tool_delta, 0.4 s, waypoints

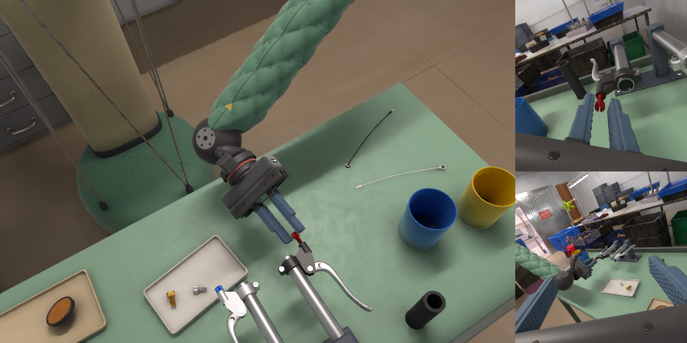R -529 452 309, 96 7 -27, -27 18 -95, 110. L 13 664 287, 60 18 -78, -71 57 -42, 18. Camera 777, -5 85 52, 100 6 0

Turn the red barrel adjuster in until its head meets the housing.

R500500500 L495500500498525484500
